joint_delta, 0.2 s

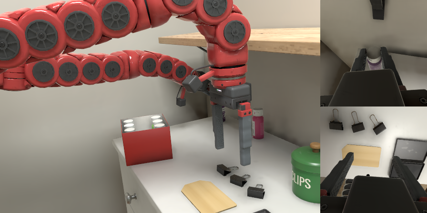R joints -47 33 29 1 -8 -33 -12, 681 -131 111, 0 0 -100, 0 -100 0, 80. L joints -3 26 7 2 -3 -11 8, 919 306 93, 79 21 -57, 26 -97 0, 28. Torso joints 778. Camera 369 -623 376, 32 91 -27, 93 -36 -11

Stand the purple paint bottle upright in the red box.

R498500501500500500500500 L527458495573576448442490
